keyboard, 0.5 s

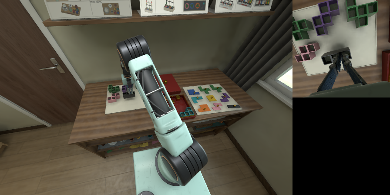R -137 630 588, -1 100 1, 97 1 25, 6. Base. Camera 733, 0 77 64, 100 0 0

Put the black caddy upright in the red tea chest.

> d115 r22 s12 e23 x6
